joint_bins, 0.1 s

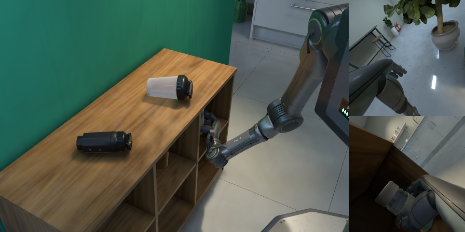R joints -7 20 52 -69 -82 -140, 267 -748 437, 49 -87 -2, -87 -49 2, 64, tips 19 13 148, 25 95 149, 5 95 149, -14 95 145, -32 92 130. L joints 42 18 102 15 -105 14, 729 266 799, 0 0 -100, -100 0 0, 114, tips 18 13 147, 25 -124 148, 5 -125 149, -15 -125 145, -33 -123 122. Torso joints 541. Camera 703 494 1451, -20 -77 -61, -97 25 0

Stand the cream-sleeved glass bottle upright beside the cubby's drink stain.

128 128 128 128 128 128 140 129 109 130 128 139 129 128 133 129 128 132 129 128 130 128 128 128 128 128 128 128 255 128 128 128 128 128 128 128 128 128 128 128 128 128 128 128 128
